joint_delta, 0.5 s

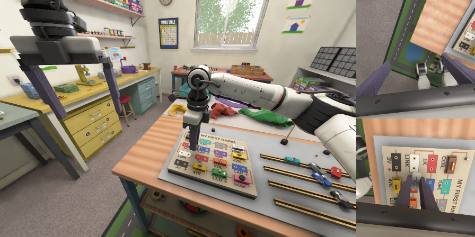R joints 95 34 -82 93 -84 102 8, 479 -158 91, -1 -1 -100, 79 -62 0, 19. L joints 139 19 -121 70 -44 97 -140, 487 147 277, 0 0 -100, 0 -100 0, 128. Torso joints 199. Base. Camera 158 -20 429, 83 -19 -53, -22 -97 0

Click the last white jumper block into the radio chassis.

R493446497459483485451481 B500500500
